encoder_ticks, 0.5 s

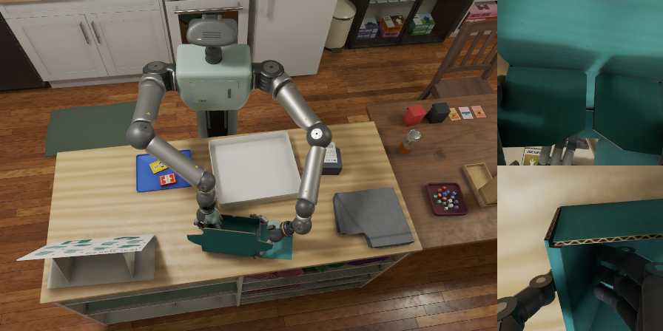R joints 105 9 -120 82 -61 8 82, 622 -39 44, 19 0 -98, 14 99 3, 29, tips 0 -24 144, 23 24 146, 0 23 146, -23 21 145. L joints 91 33 -120 59 -29 56 -43, 662 156 40, -6 -75 -66, 100 -8 0, 126, tips 0 90 135, 23 -75 145, 0 -81 141, -23 -82 141. Torso joints 684. Base. Camera 1189 32 1584, -49 7 -87, 6 100 4
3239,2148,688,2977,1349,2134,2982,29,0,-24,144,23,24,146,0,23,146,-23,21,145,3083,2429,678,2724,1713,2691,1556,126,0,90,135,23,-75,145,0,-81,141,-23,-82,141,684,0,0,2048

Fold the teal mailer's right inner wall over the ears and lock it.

3237,2225,690,3047,1419,2106,2988,9,0,-12,140,23,13,143,0,14,144,-23,14,144,3082,2432,681,2731,1716,2679,1555,126,0,75,143,23,-59,150,0,-77,143,-23,-76,144,685,0,0,2048
